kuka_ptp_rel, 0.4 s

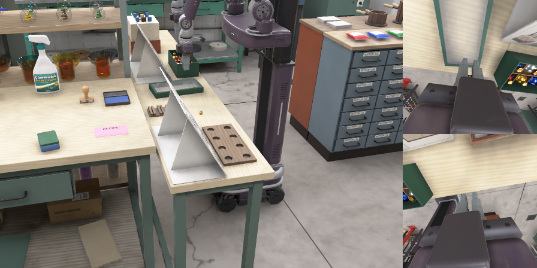R joints 40 18 46 92 -1 24 -39, 329 -415 133, 0 -1 -100, 0 -100 1, 13. L joints -12 27 36 97 1 20 11, 405 114 111, -1 0 -100, -1 -100 0, 13. Torso joints 794. Base. Camera 882 2032 841, -25 -84 -49, -96 27 2

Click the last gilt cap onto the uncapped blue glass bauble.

L: PTP_REL {A1 14.88, A2 2.08, A3 1.06, A4 -0.74, A5 -0.40, A6 -2.48, A7 -14.49}
